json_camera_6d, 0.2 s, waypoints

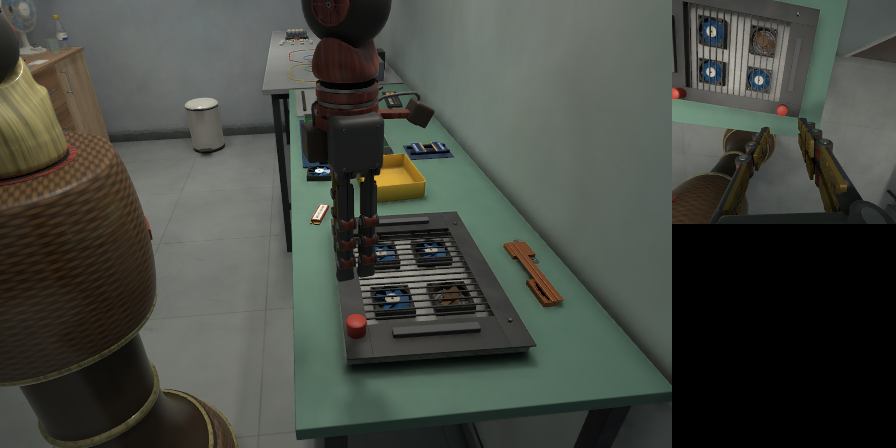R 15 32 554, 2 86 52, 27 49 -83, 46. Camera 493, -3 -85 -52
{"arm": {"position": [0.015, 0.032, 0.554], "rotation": [0.962, -0.157, 0.223, 0.272, 0.493, -0.827], "gripper": 0.046}}

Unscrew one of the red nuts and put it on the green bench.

{"arm": {"position": [0.026, 0.028, 0.560], "rotation": [0.999, 0.004, -0.053, -0.047, 0.527, -0.849], "gripper": 0.046}}
